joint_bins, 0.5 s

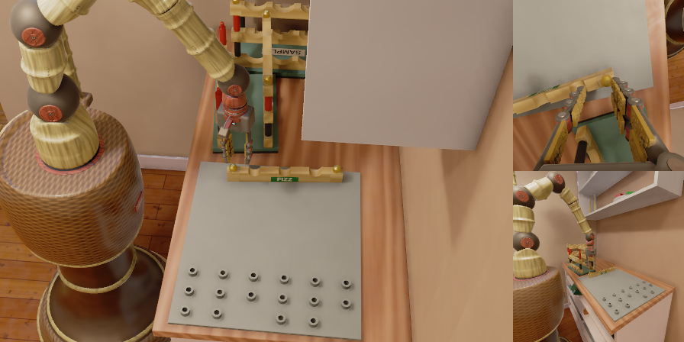R joints -17 4 41 105 -1 30 -67, 466 131 109, 1 0 -100, -99 10 -1, 42. Torso joints 237. Base. Camera 780 -1079 1484, -14 64 -76, 98 21 -1

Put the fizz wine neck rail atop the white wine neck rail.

130 142 122 110 129 139 193 81 128 128 128 128
